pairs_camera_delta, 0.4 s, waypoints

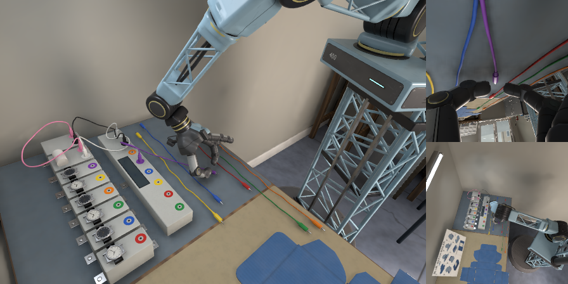R -3 88 849, 50 75 44, 39 -65 65, 21, tips 0 -23 158, 30 124 157, 0 21 160, -30 124 157. Base. Camera 612, 9 -79 -61

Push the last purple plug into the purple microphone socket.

position x=-1 y=+8 z=+7 rotation rx=-0.3 ry=+0.2 rz=+0.0 grip=+1 thumb thumb_x=+0 thumb_y=-1 thumb_z=+0 index index_x=+0 index_y=+0 index_z=+1 middle middle_x=+0 middle_y=+1 middle_z=+0 | base forward=+1 left=+0 turn_left=+0.0
